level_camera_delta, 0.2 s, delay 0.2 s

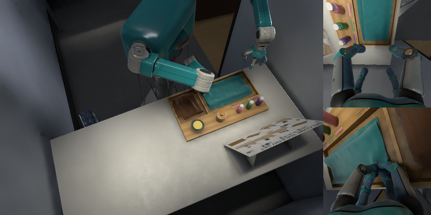R 194 1306 756, 45 82 -36, -53 57 63, 7, tips 0 -6 123, 12 0 124, 0 14 122, -5 0 124. L 440 1105 809, 0 100 0, -92 0 39, 69, tips 0 41 123, 41 0 123, 0 -41 123, -42 0 123. Base. Camera 1355, -6 90 44, 100 6 0

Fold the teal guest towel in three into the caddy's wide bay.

R500500500500500500529t500480500i514500498m500511501r479500498 L500500500500500500501t500500500i500500500m500500500r500500500 B500500500
